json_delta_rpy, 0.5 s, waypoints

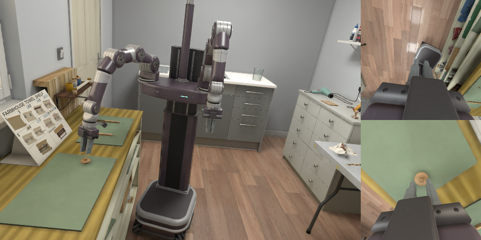R 552 -317 76, 20 -5 -98, -25 -97 0, 28. L 329 260 221, 0 0 -100, 26 -97 0, 13. Base. Camera 1558 368 739, -91 -20 -37, -25 96 10

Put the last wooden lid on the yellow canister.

{"right": {"position": {"x": 1.6, "y": -0.9, "z": -40.7}, "rotation": {"roll": 0.0, "pitch": -0.3, "yaw": 0.0}}, "left": {"position": {"x": 0.2, "y": -0.1, "z": -0.1}}, "base": {"forward": 0.1, "left": 0.0, "turn_left": 0.0}}
